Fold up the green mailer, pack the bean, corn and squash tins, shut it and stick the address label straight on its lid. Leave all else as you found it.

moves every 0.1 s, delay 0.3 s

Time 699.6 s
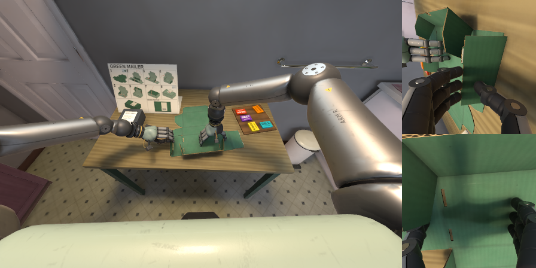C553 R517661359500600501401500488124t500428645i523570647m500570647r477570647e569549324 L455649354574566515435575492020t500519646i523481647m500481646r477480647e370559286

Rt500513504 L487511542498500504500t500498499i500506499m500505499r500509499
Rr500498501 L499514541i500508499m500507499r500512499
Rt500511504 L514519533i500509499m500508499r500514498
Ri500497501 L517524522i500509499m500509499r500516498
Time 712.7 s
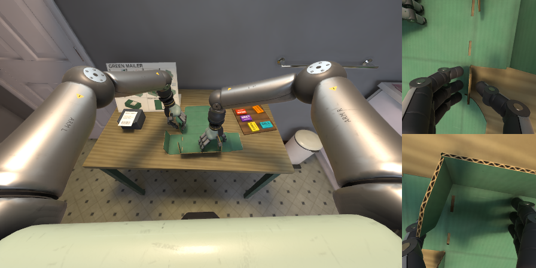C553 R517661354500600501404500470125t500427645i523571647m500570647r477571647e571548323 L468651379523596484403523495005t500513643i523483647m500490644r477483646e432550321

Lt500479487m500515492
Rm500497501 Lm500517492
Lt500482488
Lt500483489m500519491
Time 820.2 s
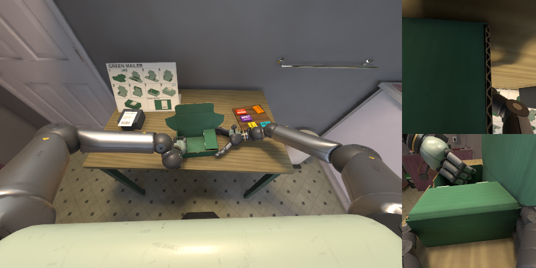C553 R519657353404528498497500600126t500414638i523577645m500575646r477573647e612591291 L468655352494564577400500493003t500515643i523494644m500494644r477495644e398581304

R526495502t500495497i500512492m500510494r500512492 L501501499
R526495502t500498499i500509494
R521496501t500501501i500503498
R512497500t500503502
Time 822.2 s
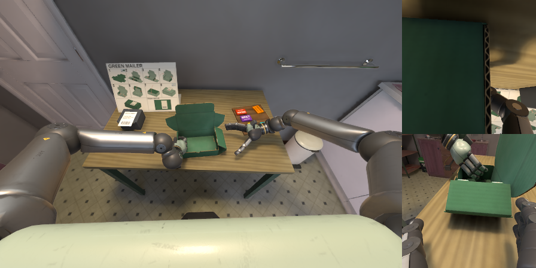C553 R542645349410540483475483595126t500423644i523573646m500574646r477574646e621570294 L469654352495564577400500493003t500515643i523493645m500494644r477494644e397581304

R478482494523477486500t500503500i500489500m500489500r500490500 Le504499503
R463487497524478486500t500507500i500489500m500489500r500489500
R449491498524478486500t500510500i500489500m500489500r500489500
R436493498524478486500t500511500i500489500m500489500r500489500e452474534
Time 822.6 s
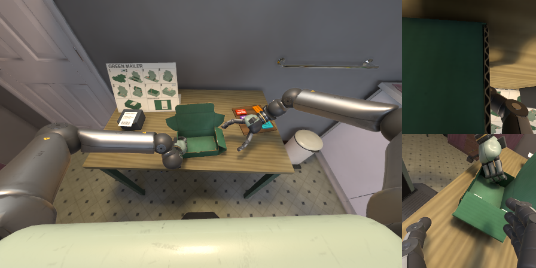C553 R537634346428565475442463572112t500431645i523560647m500560647r477560647e618552300 L469654352495564577400500493003t500515643i523493645m500494644r477494644e398581305

R431495500524479486500t500510499i500489500m500489500r500489500 Li500505498m500512494
R430499502524481488500t500510499i500495500m500495500r500496500
R433503505522485490500t500510499i500495500m500495500r500495500
R437509509522488492500t500510500r500497500e432491520
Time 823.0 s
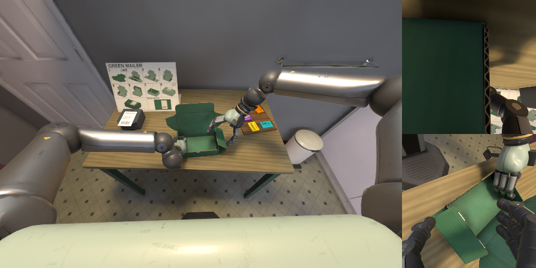C553 R515631346452586482415459533089t500440646i523547647m500547647r477548647e599541313 L469654352495564576400500493003t500515643i523493645m500494644r477494644e398581305

R444514511520490493500t500511500 Lt500482492r500514492
R464517507513493495500t500506501i500495500m500496500r500496500
R486519502505496498500t500499500i500499500m500499500r500499500
R498519501498498499500t500501500
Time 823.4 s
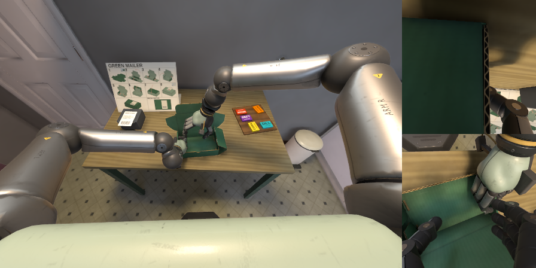C553 R490633350467594500406467503075t500449645i523542647m500542647r477542647e577537321 L469654352495564576400500493003t500515643i523493645m500494644r477494644e399581304

R501517500494500500500t500500499
R501511499t500511499i500495499m500495499r500495499
R501503499499500500500t500501500i500501500m500501500r500501500
Rt500501500i500501500m500501500r500501500
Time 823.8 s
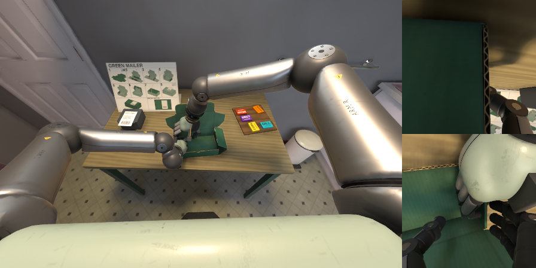C553 R480641352472596507404473493068t500454645i523539647m500540647r477540647e564540323 L469654352495564576400500493003t500515643i523493645m500494644r477494643e399581305

Rt500499500
hold
hold
R501499500
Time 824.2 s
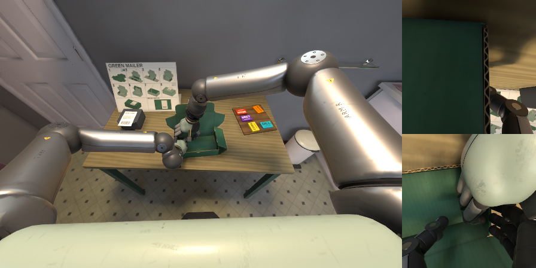C553 R480644352472596504404473494064t500458645i523539647m500540647r477540647e563543323 L469654352495564577400500493003t500515643i523493645m500494644r477494643e399581305

Lm500513493
hold
R501500499
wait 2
R501502499498500500500
R502506500497500500500 Lt500483493i500504499r500515492
R502509500
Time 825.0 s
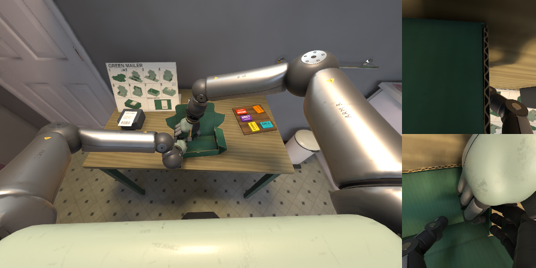C553 R480644352472596504404472494064t500458645i523540647m500540647r477540647e563543323 L469654352495564576400500493003t500515643i523493645m500494644r477494643e399581305

R502511500
R503512499
R505516499 Lt500481492i500507498m500514492r500516491
R505519499
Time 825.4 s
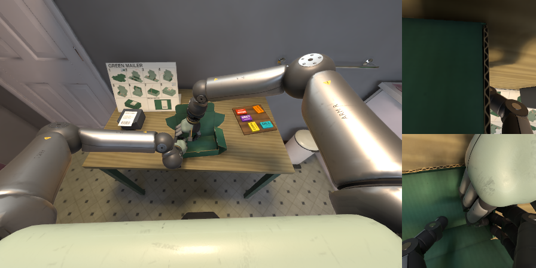C553 R481647352472596501404472495064t500458645i523540647m500540647r477540647e563545324 L469654352495564576400500493003t500515643i523493645m500494644r477495643e399581305

R504521499e491507501
R503520499i500493502m500494501e488506501
R503518499500501494500i500491502m500491501
Ri500489502m500489502
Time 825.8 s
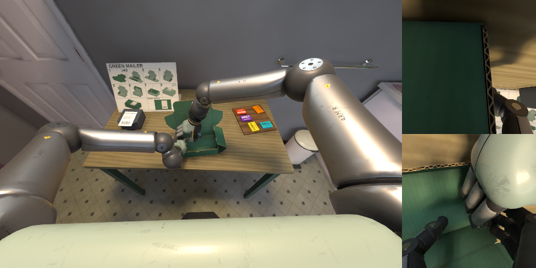C553 R481648353469595500405469494070t500458645i523546645m500545646r477540647e565547324 L469654353494564576400500493004t500516644i523493646m500494644r477496643e398580306

Ri500487502m500488502
Ri500486502m500487502
R503513498i500485502m500486502
R502509498i500484502m500485501
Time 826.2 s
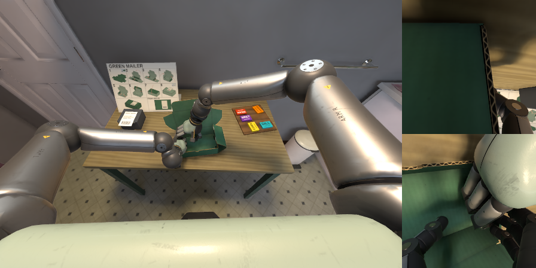C553 R481649354466594499406466494071t500458645i523547645m500547645r477540647e566548324 L468655353495565576400500493004t500516644i523492646m500494643r477496643e398580306

R500504498i500484502m500485501
R500500497501500493500m500486500
R499497497i500486500m500496500
R499495497m500506499
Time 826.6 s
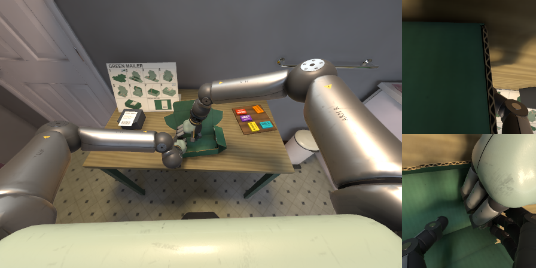C553 R481648353467594499406467494068t500458645i523544647m500543647r477540647e566547324 L469654353495565576400500493004t500516644i523493646m500494643r477496643e398580306

Ri500494499m500508500
R500497499i500507499m500507500
Ri500510499m500504500
R500499499
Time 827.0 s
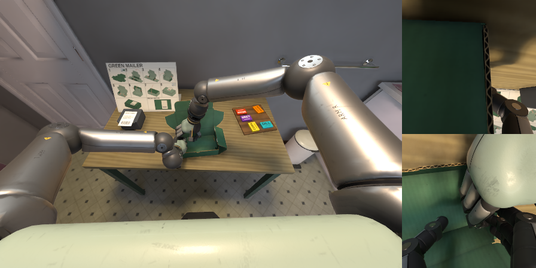C553 R481647352471596499404471494058t500458645i523531648m500533647r477540647e563545324 L469654352495564576400500493003t500516644i523493646m500494643r477496643e399581304

R500499499501500499500i500505500
R499497499501500496500
R499495499502500492500
R498495500502501489500
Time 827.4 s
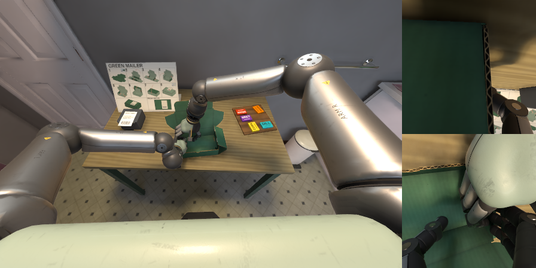C553 R481646352473596500404473494065t500458645i523539646m500540647r477540647e562544324 L469654352495564576400500493003t500516644i523493646m500494643r477496643e399581305

R498496500502501489500
R499500500500500492500
R501504500499500495500
R502509499
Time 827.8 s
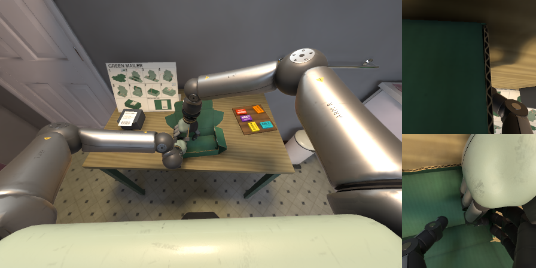C553 R480645352482598502402483494065t500458645i523540647m500540647r477540647e555541323 L469654352495564576400500493003t500516644i523493646m500495643r477496643e399581305

R502513499499500499500
R503517499
R504519499m500498500
R504519499i500498501m500497501
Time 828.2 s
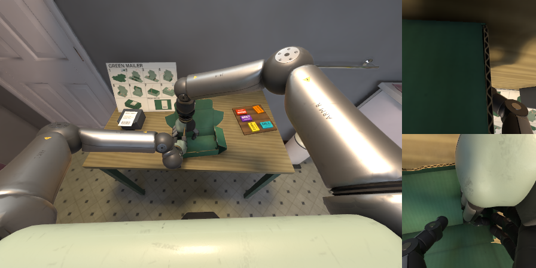C553 R479645353489599502401490494066t500458645i523542646m500542646r477540646e548541323 L469654353495564576400500493003t500516644i523493646m500495643r477496643e399581305

Ri500497501
Ri500496501m500496501
Rr500502502
Ri500495501m500495501 Lt500482494i500505498m500513493r500514492
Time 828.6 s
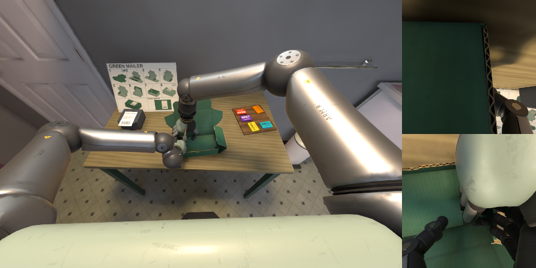C553 R479646353486599501401486494067t500458645i523543646m500543646r477540645e550543324 L469655353494564577400500493004t500516644i523493646m500495643r477496643e399580306

Lt500486495i500503499m500511494r500512493
R505517498500501493500m500494502 Lt500488496i500502499m500509495r500510494
Ri500494502r500503503 L502502500t500489497i500501500m500508496r500508496
Rm500493502 Lt500491497i500501500m500507497r500507497
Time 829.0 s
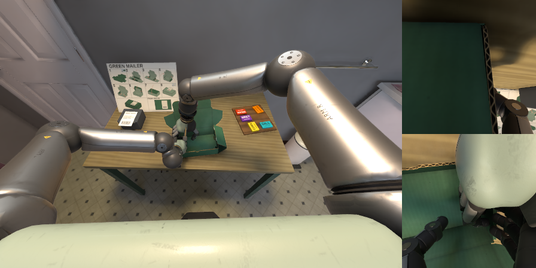C553 R479646354485599501401485494067t500458645i523543646m500543646r477540646e550543324 L469654353494564576400500493004t500516644i523493646m500495643r477496643e399580306

Ri500493502 L502503500i500499500m500506497r500506497
Rr500504502 L502503500t500492497m500505497r500505497
Ri500493501m500493501
Rr500505501 Lm500505498r500504498
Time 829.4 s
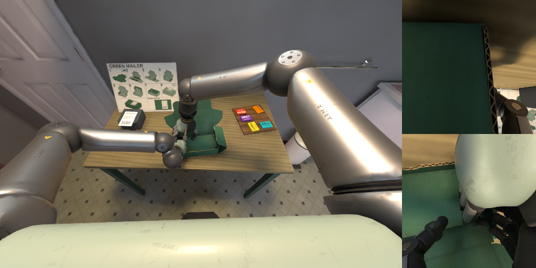C553 R479646354485599502401486494066t500458645i523542647m500542647r477539647e551543325 L469655353494564577400500493005t500517645i523492646m500494644r477496644e399580306

Rm500493501r500506501 Lt500493498i500503498m500504498
hold
Rr500507501
R505520499i500493501 Li500501500
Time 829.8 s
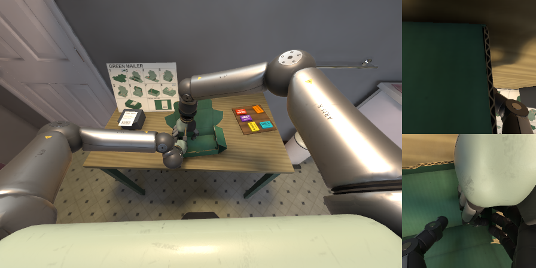C553 R479646354485599501401486494066t500458645i523541647m500541647r477538647e551543325 L469655353494564577400500493005t500517644i523492646m500494644r477495644e399580306

R505522499i500493500r500508500
R507524499e483509499
R508526499m500492500r500509500e483508499 Lr500504498
R508527499i500492501r500509501 Lm500504498
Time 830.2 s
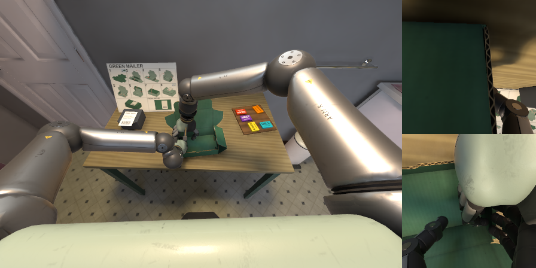C553 R479646354485599501401485494066t500458645i523541647m500541647r477538647e551543325 L469655354494564577400500493005t500517644i523492645m500494644r477495644e399580307

R508528499m500491501r500509501
Ri500491501r500510501
hold
Ri500490501m500490501 Li500502499
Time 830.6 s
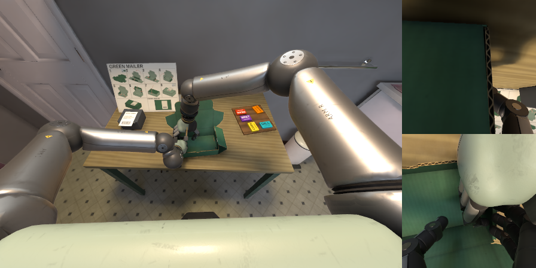C553 R480647354483599501402483494067t500458645i523542646m500542646r477539646e552543325 L469655354494564577400500493005t500517644i523492645m500494644r477495644e399580307

Ri500489502m500489502
R506527498r500511502
R507530498
R507534498i500488502m500488502 Li500501500
R500501502500500500500t500499500r500511501 L500501502500500500500
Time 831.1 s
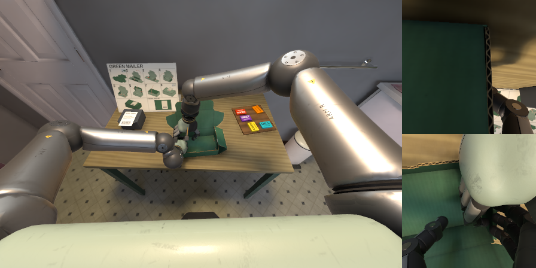C553 R480647354483598501402483494067t500458645i523543646m500543646r477539646e552543325 L469655354494564577400500493005t500517644i523493645m500494644r477495644e399580307

Ri500486502m500486502r500511501 L500501502
Ri500491500m500490500r500508500 Li500502499r500505498
Ri500504499m500504499r500496499 L499501497
Ri500509499m500509499r500492499
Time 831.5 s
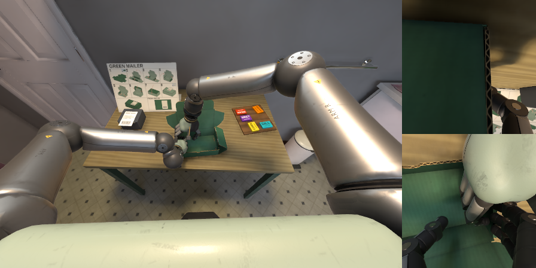C553 R480646354478598500403478494059t500458645i523534648m500534648r477548648e556543324 L469654353494564577400499493005t500517644i523493646m500494644r477495644e399580305

Rt500501500m500508499r500490499 Lt500493498i500503499
R501498499t500498500i500511499m500509499r500493499
R501496499i500511499m500509499
R500494499500500499500i500511499m500508499
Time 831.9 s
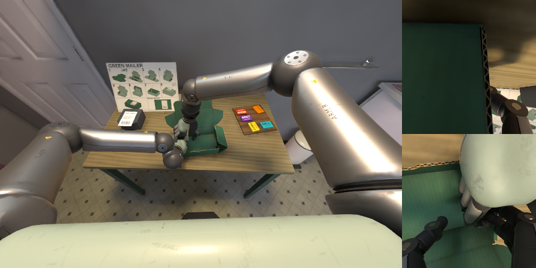C553 R480647353482598501402482494061t500457645i523535647m500536647r477547647e554543323 L469654353494563577400500493005t500517645i523492646m500494644r477495644e399581305

R500494499501500498500i500508500m500505500r500499500
R501496498502500496500i500501500m500501500r500502500
R503497498502500495500i500497501m500498501r500502501
R503500498501500495500
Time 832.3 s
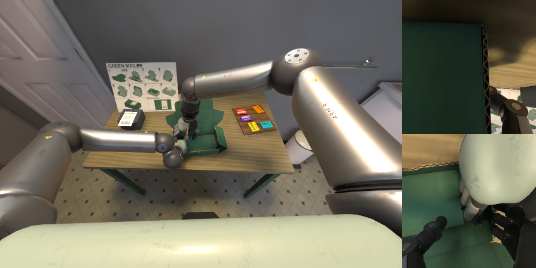C553 R480645353483599501402483493071t500456645i523545646m500544646r477541646e554542323 L469654353494563577400500493005t500517645i523492646m500494644r477495644e399580305

R501504499500500496500
R501507499m500499500
R501508498499500499500i500499500
R503510498
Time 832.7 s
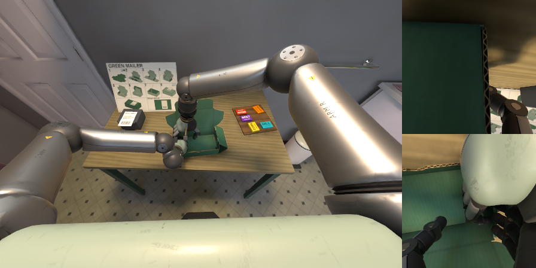C553 R481644353490599503401490493070t500456645i523544647m500544647r477543647e550540323 L469654353494563577400500493005t500517645i523492646m500494644r477495644e399580305

R504511498
R504511498
Ri500498501m500498501r500501500
Ri500497501m500497501
